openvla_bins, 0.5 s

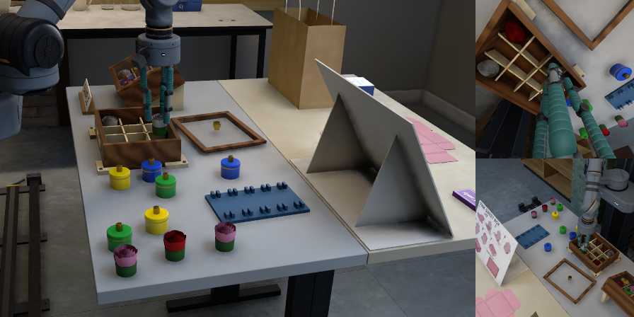R -196 -108 1473, -5 90 42, 95 -8 29, 38. Base. Camera 1435, 5 -90 -42

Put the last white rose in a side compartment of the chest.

127 155 140 128 128 128 71 128 128 128
